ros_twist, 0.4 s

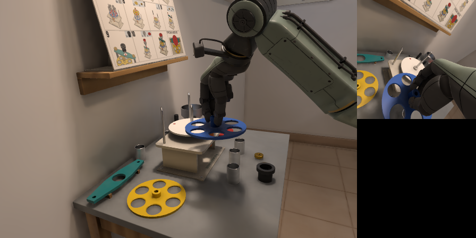R 505 -131 204, 0 0 -100, 39 -92 0, 14, tips 20 39 148, 31 73 150, 9 73 149, -14 52 67. Camera 500 439 397, 17 -93 -32, -99 -15 -6

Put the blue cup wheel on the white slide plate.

twist: {linear: {x: 0.096, y: -0.187, z: 0.106}, angular: {x: 0.00, y: 0.00, z: 0.21}}
gripper: {position: 0.000}
thumb: {thumb_x: 0.000, thumb_y: 0.000, thumb_z: 0.000}
index: {index_x: 0.000, index_y: 0.000, index_z: 0.000}
middle: {middle_x: 0.000, middle_y: 0.000, middle_z: 0.000}
ring: {ring_x: 0.000, ring_y: 0.000, ring_z: 0.000}
